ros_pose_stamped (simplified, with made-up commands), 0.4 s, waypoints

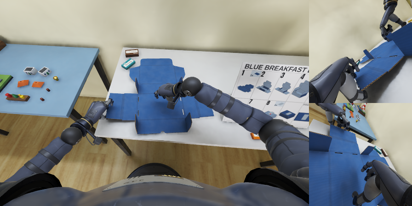R 484 -58 57, 1 0 -100, 65 76 1, 45, tips 15 7 119, 15 90 123, 6 43 74, -10 40 66, -21 40 59. L 459 218 35, 55 -28 -79, -70 36 -62, 22, tips 16 -21 107, 17 -72 108, 6 -43 74, -10 -40 66, -22 -39 60. Base. Head -1 58. Camera 118 -2 636, 53 -1 -85, -2 -100 0
right_pose: {position: {x: 0.4838, y: -0.0576, z: 0.0574}, orientation: {x: 0.346, y: 0.938, z: 0.002, w: 0.006}}
right_gripper: {position: 0.0449}
right_thumb: {thumb_x: 0.0154, thumb_y: 0.0071, thumb_z: 0.1187}
right_index: {index_x: 0.0147, index_y: 0.0905, index_z: 0.1228}
right_middle: {middle_x: 0.0061, middle_y: 0.0434, middle_z: 0.0738}
right_ring: {ring_x: -0.0098, ring_y: 0.0404, ring_z: 0.0659}
right_little: {little_x: -0.0212, little_y: 0.0397, little_z: 0.0590}
left_pose: {position: {x: 0.4594, y: 0.2184, z: 0.0347}, orientation: {x: -0.493, y: 0.807, z: -0.278, w: 0.170}}
left_gripper: {position: 0.0221}
left_thumb: {thumb_x: 0.0159, thumb_y: -0.0206, thumb_z: 0.1070}
left_index: {index_x: 0.0166, index_y: -0.0722, index_z: 0.1078}
left_middle: {middle_x: 0.0060, middle_y: -0.0433, middle_z: 0.0744}
left_ring: {ring_x: -0.0100, ring_y: -0.0401, ring_z: 0.0660}
left_little: {little_x: -0.0216, little_y: -0.0394, little_z: 0.0597}
base: {forward: 0.0000, left: 0.0000, turn_left: 0.000}
head: {pan: -0.021, tilt: 1.017}

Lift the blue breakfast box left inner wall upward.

right_pose: {position: {x: 0.4799, y: -0.0635, z: 0.0148}, orientation: {x: 0.355, y: 0.935, z: 0.000, w: 0.002}}
right_gripper: {position: 0.0685}
right_thumb: {thumb_x: 0.0156, thumb_y: -0.0102, thumb_z: 0.1237}
right_index: {index_x: 0.0148, index_y: 0.1038, index_z: 0.1245}
right_middle: {middle_x: 0.0061, middle_y: 0.0435, middle_z: 0.0739}
right_ring: {ring_x: -0.0099, ring_y: 0.0406, ring_z: 0.0651}
right_little: {little_x: -0.0211, little_y: 0.0392, little_z: 0.0595}
left_pose: {position: {x: 0.4596, y: 0.2188, z: 0.0345}, orientation: {x: -0.493, y: 0.807, z: -0.278, w: 0.170}}
left_gripper: {position: 0.0213}
left_thumb: {thumb_x: 0.0170, thumb_y: -0.0216, thumb_z: 0.1059}
left_index: {index_x: 0.0163, index_y: -0.0723, index_z: 0.1078}
left_middle: {middle_x: 0.0060, middle_y: -0.0433, middle_z: 0.0745}
left_ring: {ring_x: -0.0100, ring_y: -0.0402, ring_z: 0.0658}
left_little: {little_x: -0.0214, little_y: -0.0394, little_z: 0.0597}
